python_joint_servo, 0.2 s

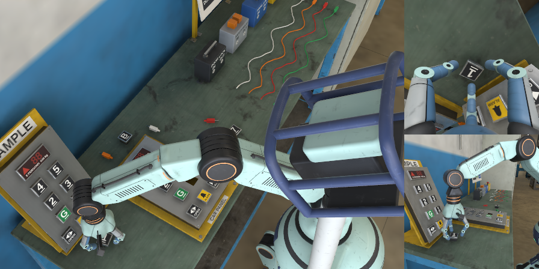R joints -37 44 68 -6 62 25, 489 370 35, 0 0 -100, 97 25 0, 57, tips 0 -36 147, 32 18 147, -31 18 146. Torso joints 268. Base. Camera 11 674 1263, 28 -51 -81, -86 -50 2
arm.servo_j([-0.638, 0.773, 1.182, -0.101, 1.074, 0.428])
arm.gripper.move(0.057)
arm.move_thumb(0.000, -0.036, 0.147)
arm.move_index(0.032, 0.018, 0.147)
arm.move_middle(-0.031, 0.018, 0.146)
torso.move(0.268)
base.move(0.000, 0.000, 0.000)

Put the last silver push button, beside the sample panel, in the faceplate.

arm.servo_j([-0.637, 0.782, 1.188, -0.102, 1.057, 0.429])
